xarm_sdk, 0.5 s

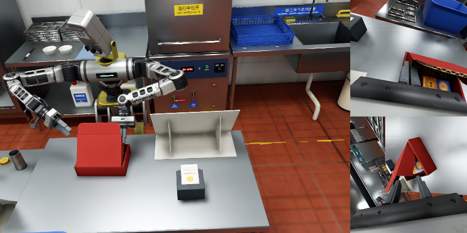R 444 -163 974, 37 73 -58, -33 -48 -81, 40. L 498 107 937, 81 -5 -58, -5 -100 2, 2. Base. Camera 1526 370 1867, -79 0 -61, 3 100 -5
right.set_servo_cartesian([444.3, -163.0, 973.9, -125.3, 4.0, -29.5])
right.set_gripper_position(311)
left.set_servo_cartesian([498.0, 107.1, 937.2, 177.8, -54.4, -1.0])
left.set_gripper_position(18)
base.move(0.0, 0.0, 0.0)

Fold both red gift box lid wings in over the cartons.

right.set_servo_cartesian([451.6, -157.3, 983.2, -114.6, 23.3, -27.7])
left.set_servo_cartesian([498.2, 107.6, 935.9, 177.6, -53.9, -0.7])
left.set_gripper_position(0)
base.move(0.0, 0.1, 0.0)
